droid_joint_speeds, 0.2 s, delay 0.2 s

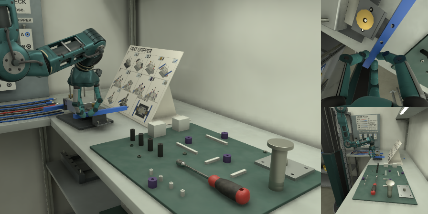R joints -18 -4 108 39 -93 109, 334 157 77, 0 0 -100, 10 -99 0, 16, tips 0 -22 154, 12 7 150, -12 7 150. Torso joints 845. Base. Camera -9 -811 361, 53 81 -26, 83 -55 0

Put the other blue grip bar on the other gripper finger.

[0.10, -0.02, -0.08, 0.12, 0.04, -0.18, 0.99, 0.000, 0.000, 0.000, 0.000, 0.000, 0.000, 0.000, 0.000, 0.000, 0.000, 0.000, 0.000, 0.00]
